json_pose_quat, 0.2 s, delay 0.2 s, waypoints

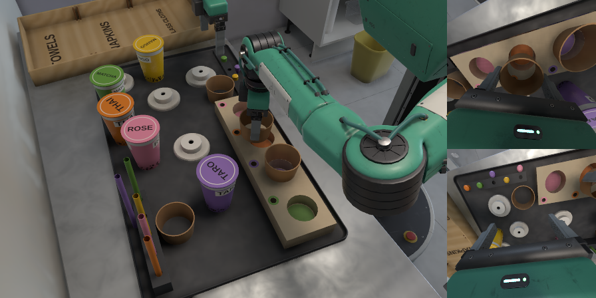R 493 -243 957, 0 0 -100, 0 100 0, 110. L 462 -14 851, 1 0 -100, 45 89 0, 82. Camera 764 569 1516, -22 -61 -76, -94 35 -1
{"right": {"position": [0.493, -0.243, 0.957], "rotation": [0.002, 0.000, 1.000, 0.000], "gripper": 0.110}, "left": {"position": [0.462, -0.014, 0.851], "rotation": [0.004, 0.230, 0.973, 0.001], "gripper": 0.082}}

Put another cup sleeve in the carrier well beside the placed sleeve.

{"right": {"position": [0.492, -0.244, 0.957], "rotation": [-0.001, 0.000, 1.000, 0.000]}, "left": {"position": [0.447, -0.009, 0.837], "rotation": [0.003, 0.246, 0.969, 0.000], "gripper": 0.081}}
